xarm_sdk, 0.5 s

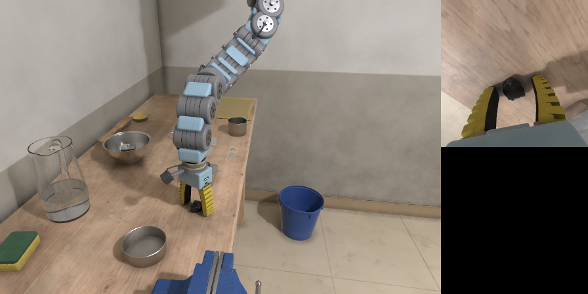R 655 59 7, 0 0 -100, -16 -99 0, 65. Base. Camera 1219 456 551, -77 -44 -46, -49 87 0
arm.set_servo_cartesian([655.2, 59.5, 6.7, -179.8, -0.1, -9.0])
arm.set_gripper_position(598)
base.move(0.0, 0.0, 0.0)

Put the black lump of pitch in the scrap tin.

arm.set_servo_cartesian([655.3, 59.6, 7.5, -179.8, -0.4, -9.0])
arm.set_gripper_position(257)
base.move(0.0, 0.2, 0.0)
